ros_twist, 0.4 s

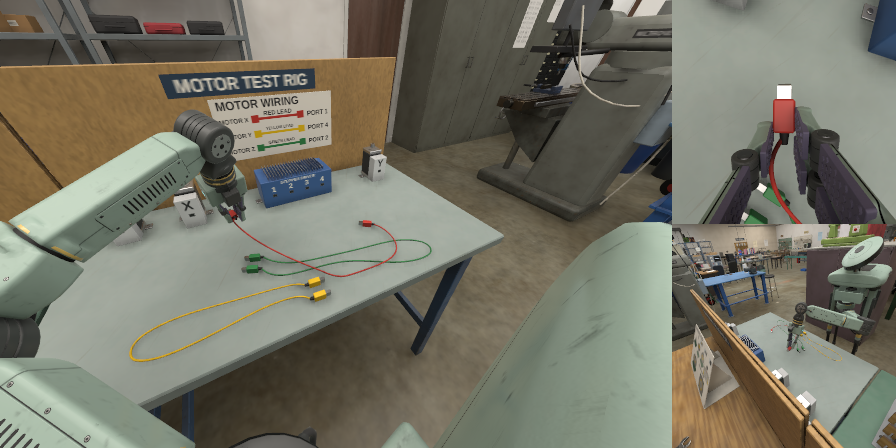R 774 -137 988, 39 -7 -92, 7 -99 10, 17. Base. Camera 224 -53 1340, 62 -48 -62, -61 -79 0

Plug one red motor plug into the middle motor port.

twist: {linear: {x: 0.139, y: 0.192, z: -0.016}, angular: {x: 0.39, y: 0.02, z: -0.35}}
gripper: {position: 0.000}
cmd_vel: {linear: {x: 0.000, y: 0.000}, angular: {z: 0.000}}
